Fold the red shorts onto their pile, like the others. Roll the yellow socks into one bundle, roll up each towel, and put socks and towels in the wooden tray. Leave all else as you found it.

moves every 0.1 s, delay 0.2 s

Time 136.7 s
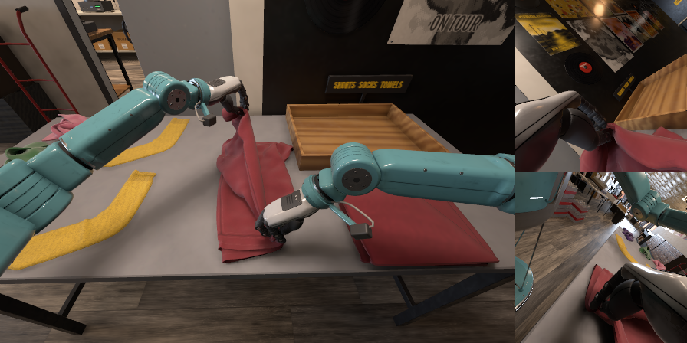C543 R511604309500600499400500502000t504549620i520539621m504565624e604549289 L492568388537581546449559438000t513462624i521448626m504446626e417560298 E500543

L528522506504498497500
L528522506504499497500
L527523506504499498500
L525526505503498498500
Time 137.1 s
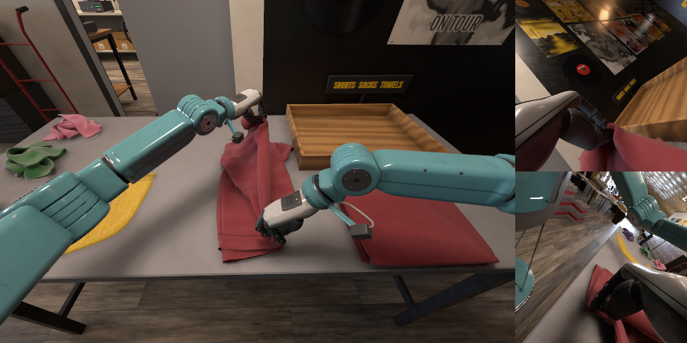C543 R511604308500600499400500501000t504549620i520539621m504565624e604549290 L505576391540576551453565440000t513461624i521448626m504446626e428567299 E500543

L523527505502498498500
L521529504502499498500
L519530504502499499500m501513493
L517531504502498499500
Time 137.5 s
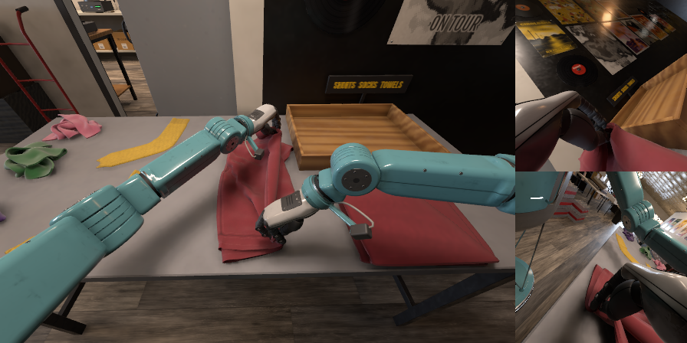C543 R511604308500600499400500501000t504549620i520539621m504565624e604549290 L516588393542573554456568442000t513461624i521448626m504446626e441573297 E500543

L515531503i497523489
L512526502501499500500
L508518502501499500500
L504510501
